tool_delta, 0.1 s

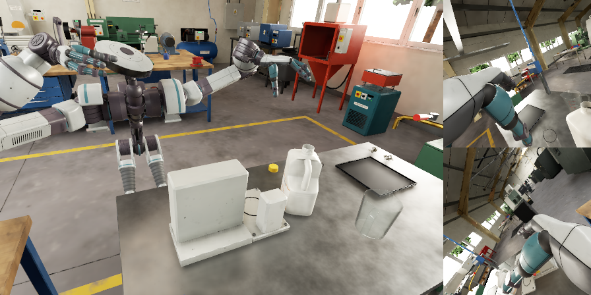R -361 164 814, 98 18 11, 12 0 -99, 119, tips 21 -14 152, 30 130 154, 6 130 155. L 305 270 1029, 49 83 -26, -84 53 12, 119, tips 21 14 152, 30 -130 154, 6 -130 154. Camera 699, 2 49 87, 100 -4 0

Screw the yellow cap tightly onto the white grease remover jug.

R500500500 L488501505497496497500i500500500m500500500
